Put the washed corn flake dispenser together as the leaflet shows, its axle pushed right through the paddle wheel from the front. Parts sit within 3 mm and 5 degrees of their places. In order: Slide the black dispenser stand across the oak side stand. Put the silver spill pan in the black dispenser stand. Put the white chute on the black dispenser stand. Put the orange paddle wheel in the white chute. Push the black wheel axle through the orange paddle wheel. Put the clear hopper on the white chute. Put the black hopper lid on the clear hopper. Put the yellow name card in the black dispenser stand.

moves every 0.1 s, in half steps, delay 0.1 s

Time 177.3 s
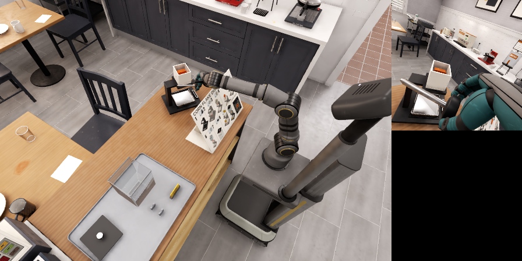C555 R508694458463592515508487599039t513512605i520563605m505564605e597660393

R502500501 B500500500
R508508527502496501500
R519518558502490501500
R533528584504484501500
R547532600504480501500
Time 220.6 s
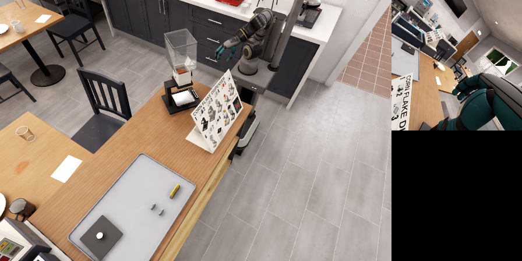C555 R541667471472595488410469469048t513509604i520569605m505570605e607660554

R514508486
hold
hold
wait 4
R496498502
hold
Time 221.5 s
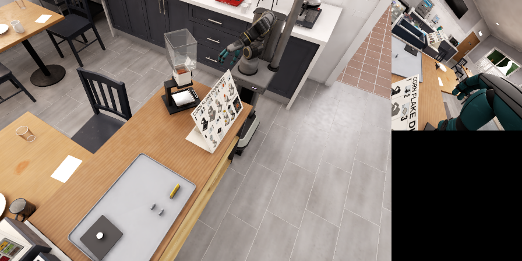C555 R543668470472595488410469469048t513509604i520569605m505570605e608661553

hold
R497500501
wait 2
B500504500
B498514500
B497529500
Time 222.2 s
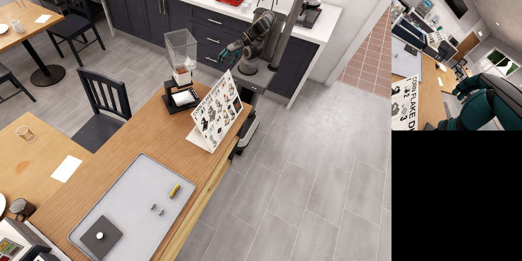C555 R544668470472595488410469469048t513509604i520569605m505570605e610660552

B495543500
B494553500
B494558500
B494557500
B494552500
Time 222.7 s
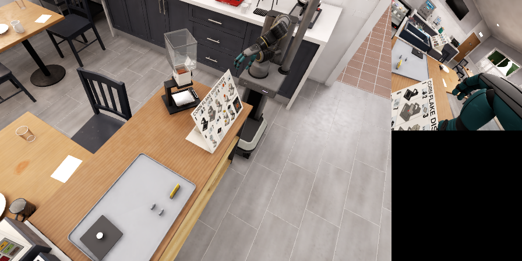C555 R567668458472595488410469469048t513509604i520569605m505570605e634660541

B495543500
B497530500
B499515500
B500505497
B500504492
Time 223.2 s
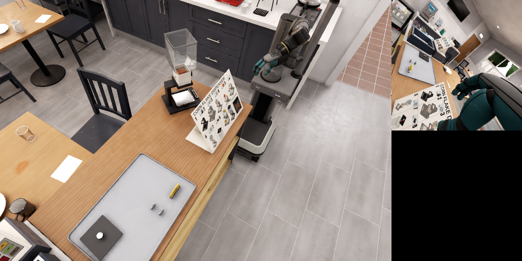C555 R582668451472595488410469469048t513509604i520569605m505570605e646660535

B500508485
B500513478
B501518471
B501522465
B501525459
